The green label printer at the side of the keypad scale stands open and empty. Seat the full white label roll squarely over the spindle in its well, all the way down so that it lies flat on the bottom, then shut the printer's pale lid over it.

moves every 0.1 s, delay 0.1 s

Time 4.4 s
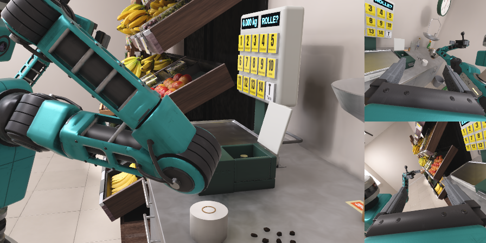C514 R450494417498507600593538499094e502543366 L418510519575507434436482425094e334561531

hold
R505503502498501500500
R513509506496502501500
R525518510492504502500
R535526513488507503500
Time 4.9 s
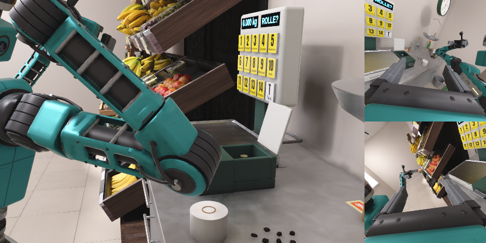C514 R456499419501514599592539493094e503547370 L418510519575507434436482425094e334561531

R540532512485508504500
R541535509484509503500e496527506
R539537505483509503500e490528492
R536538500483510504500e486525484
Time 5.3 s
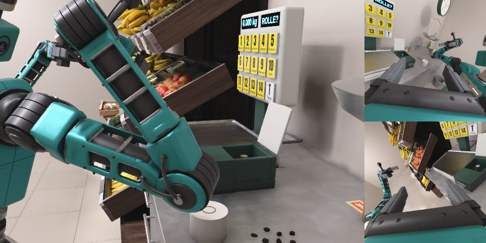C514 R475516424513540591587540470094e501558372 L418510519575507434436482425094e334561531

R532537495483510504500e485522482
R528537492484509503500e481520477
R525537489484509503500e477517470
R523537487484509503500e474512466
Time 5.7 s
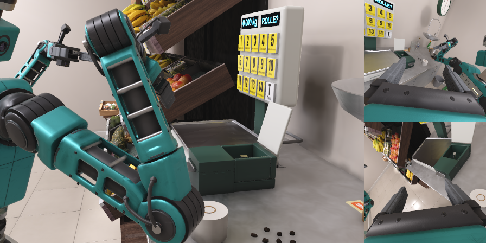C514 R485530421521559578580535452094e493568363 L418510519575507434436482425094e334561531

R522537484484509503500e472509466
R520538482483509504500e472506468
R518539480483509504500e471503470
R517540478483509504500e471502473
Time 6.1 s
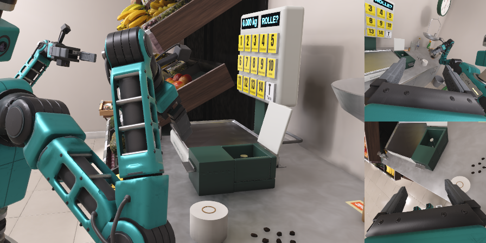C514 R494547413526577558571526435094e480571349 L418510519575507434436482425094e334561531

R516539478483509504500e472497473
R516539477483509504500e470489471
R515538477484509503500e471484472
R513535478485509503500e478485479
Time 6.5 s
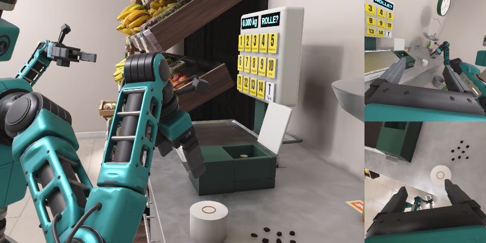C514 R501564403527590534560511421094e467567337 L418510519575507434436482425094e334561531

R511530482487507503500e488490488
R508522487490505502500
R505514492493503501500
hold
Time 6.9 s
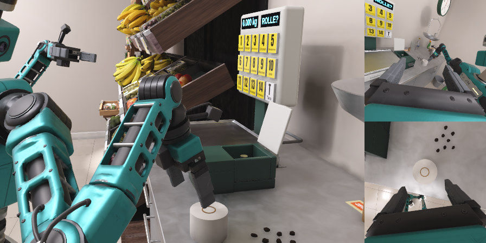C514 R505574397526595516553500415094e464564333 L418510519575507434436482425094e334561531

hold
R500500500
hold
R502502502
R507507506
